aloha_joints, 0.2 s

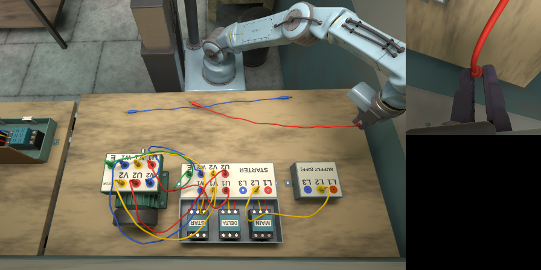R joints 36 43 -51 41 -18 133 28, 411 -476 187, -4 -2 -100, -57 82 0, 10. Torso joints 292. Base. Camera 13 -753 779, -3 40 -92, 100 -1 -4
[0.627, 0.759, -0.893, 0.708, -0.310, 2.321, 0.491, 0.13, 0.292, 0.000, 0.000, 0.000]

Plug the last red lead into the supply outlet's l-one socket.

[0.713, 0.830, -0.866, 0.505, -0.453, 2.427, 0.329, 0.00, 0.292, 0.000, 0.000, 0.000]
